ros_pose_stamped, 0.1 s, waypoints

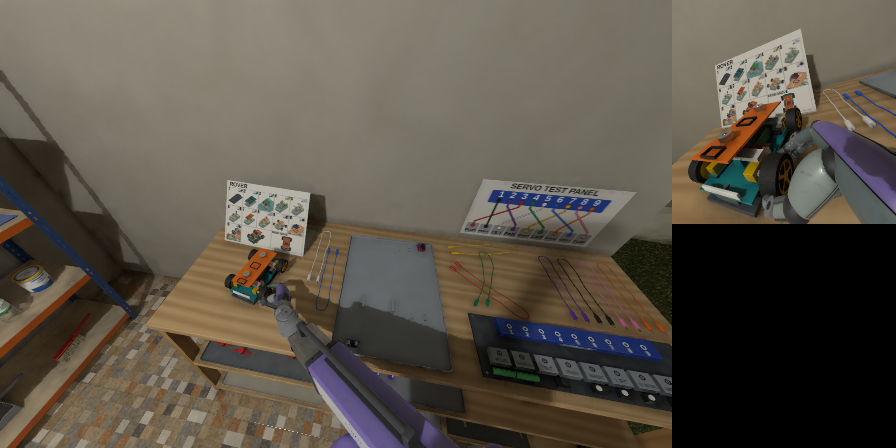R 538 542 850, 18 81 -56, 98 -21 0, 51, tips 15 13 122, 23 78 123, 7 80 123, -8 28 64, -17 31 57. Base. Camera 39 187 1679, 75 13 -65, 17 -99 0
pose: {position: {x: 0.5377, y: 0.5421, z: 0.8498}, orientation: {x: -0.686, y: -0.555, z: -0.367, w: 0.295}}
gripper: {position: 0.0508}
thumb: {thumb_x: 0.0150, thumb_y: 0.0131, thumb_z: 0.1224}
index: {index_x: 0.0231, index_y: 0.0783, index_z: 0.1230}
middle: {middle_x: 0.0069, middle_y: 0.0796, middle_z: 0.1231}
ring: {ring_x: -0.0077, ring_y: 0.0285, ring_z: 0.0642}
little: {little_x: -0.0170, little_y: 0.0309, little_z: 0.0566}
base: {forward: 0.0000, left: 0.0000, turn_left: 0.000}

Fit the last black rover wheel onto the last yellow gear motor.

pose: {position: {x: 0.5392, y: 0.5465, z: 0.8507}, orientation: {x: -0.686, y: -0.555, z: -0.367, w: 0.295}}
gripper: {position: 0.0358}
thumb: {thumb_x: 0.0173, thumb_y: 0.0402, thumb_z: 0.1159}
index: {index_x: 0.0211, index_y: 0.0621, index_z: 0.1210}
middle: {middle_x: 0.0069, middle_y: 0.0643, middle_z: 0.1197}
ring: {ring_x: -0.0078, ring_y: 0.0285, ring_z: 0.0628}
little: {little_x: -0.0165, little_y: 0.0310, little_z: 0.0572}
base: {forward: 0.0001, left: -0.0009, turn_left: 0.000}
